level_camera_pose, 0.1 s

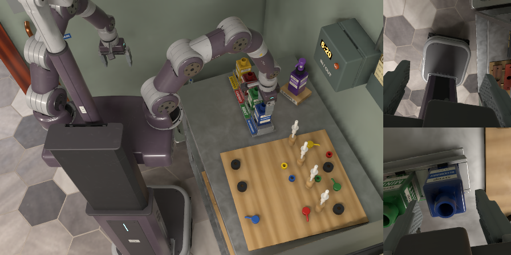R 192 1352 968, 1 100 0, 25 0 -97, 72. L -408 1267 1158, 0 100 0, 100 0 -3, 94. Base. Camera 1511, -7 84 54, 100 8 0
R548838492501600500525500403072 L398817539500600500600500497094 B500500500

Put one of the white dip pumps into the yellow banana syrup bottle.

R554831486501600500525500403072
